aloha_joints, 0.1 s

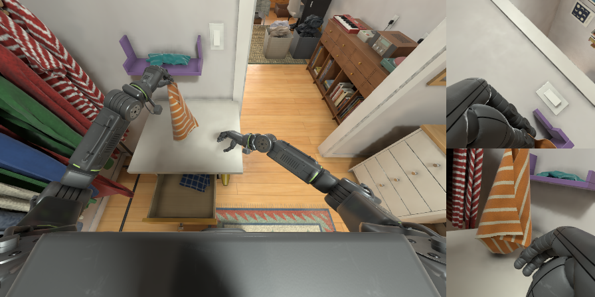R joints 31 32 -55 92 77 -28 -2, 501 4 966, -8 62 -78, 81 50 31, 40, tips 12 13 105, 17 65 105, 3 66 105, -11 66 102, -23 68 92. L joints 28 42 -23 109 31 -29 19, 630 196 1202, 71 -29 -64, -59 24 -77, 0, tips 11 -35 106, 18 -41 105, 4 -42 107, -11 -38 103, -23 -40 92. Torso joints 867. Base. Head 0 57. Camera 124 1 1528, 54 0 -84, 0 -100 0
[0.495, 0.729, -0.393, 1.899, 0.542, -0.501, 0.338, 0.00, 0.011, -0.035, 0.106, 0.018, -0.041, 0.105, 0.004, -0.042, 0.107, -0.011, -0.038, 0.103, -0.023, -0.040, 0.092, 0.535, 0.557, -0.955, 1.597, 1.351, -0.485, -0.030, 0.50, 0.012, 0.013, 0.105, 0.017, 0.065, 0.105, 0.003, 0.066, 0.105, -0.011, 0.066, 0.102, -0.023, 0.068, 0.092, 0.867, 0.000, 0.000, 0.000, 0.001, 1.000]

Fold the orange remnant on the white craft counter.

[0.496, 0.729, -0.393, 1.900, 0.543, -0.501, 0.338, 0.00, 0.014, -0.052, 0.100, 0.017, -0.032, 0.102, 0.004, -0.034, 0.104, -0.011, -0.039, 0.103, -0.024, -0.040, 0.092, 0.535, 0.558, -0.955, 1.598, 1.350, -0.485, -0.029, 0.50, 0.013, 0.014, 0.105, 0.017, 0.066, 0.105, 0.003, 0.066, 0.105, -0.011, 0.066, 0.102, -0.023, 0.068, 0.092, 0.867, 0.000, 0.000, 0.000, 0.001, 0.999]
